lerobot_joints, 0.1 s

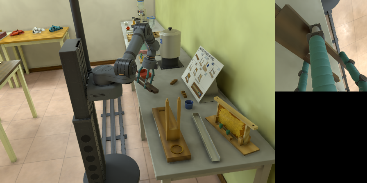R joints 35 -95 54 85 -1 61 97, 323 269 74, -27 -5 -96, -86 -43 27, 100. Torso joints 776. Base. Camera 169 -1244 865, 6 87 -49, 99 -10 -7
{"j1.pos": 35.3, "j2.pos": -95.4, "j3.pos": 54.5, "j4.pos": 84.7, "j5.pos": -1.4, "j6.pos": 61.4, "j7.pos": 97.3, "grip.pos": 78, "t1.pos": 775.6, "forward.pos": 0.0, "left.pos": 0.0, "turn_left.pos": 0.0}

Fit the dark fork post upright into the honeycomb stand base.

{"j1.pos": 32.4, "j2.pos": -88.1, "j3.pos": 54.5, "j4.pos": 84.2, "j5.pos": -2.9, "j6.pos": 71.2, "j7.pos": 82.7, "grip.pos": 72, "t1.pos": 775.7, "forward.pos": 0.0, "left.pos": 0.2, "turn_left.pos": 0.0}
